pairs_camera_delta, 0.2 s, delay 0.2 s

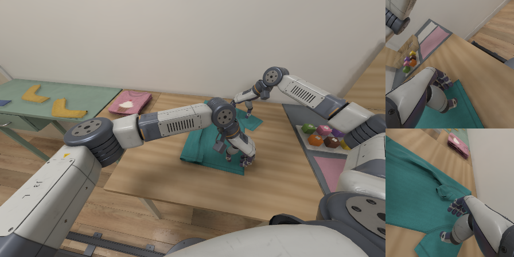R 233 -70 681, 10 73 68, -88 -25 40, 55, tips 15 12 125, 21 82 125, 4 82 125, -13 82 122, -28 84 109. L 159 120 505, -7 67 74, -96 -24 13, 30, tips 15 -24 124, 21 -69 125, 4 -70 125, -13 -70 121, -28 -72 110. Base. Head -18 46. Camera 493, 0 -69 -72

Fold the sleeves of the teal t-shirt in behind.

R: grip=+1 thumb thumb_x=+0 thumb_y=+0 thumb_z=+0 index index_x=+0 index_y=+0 index_z=+0 middle middle_x=+0 middle_y=+0 middle_z=+0 ring ring_x=+0 ring_y=+0 ring_z=+0 little little_x=+0 little_y=+0 little_z=+0 | L: position x=+19 y=+12 z=+4 rotation rx=-1.0 ry=+2.1 rz=-2.1 grip=+1 thumb thumb_x=+0 thumb_y=+0 thumb_z=+0 index index_x=+0 index_y=+0 index_z=+0 middle middle_x=+0 middle_y=+1 middle_z=+0 ring ring_x=+0 ring_y=+0 ring_z=+0 little little_x=+0 little_y=+0 little_z=+0 | base forward=+0 left=+0 turn_left=+0.0 | head pan=+0.2 tilt=+0.0
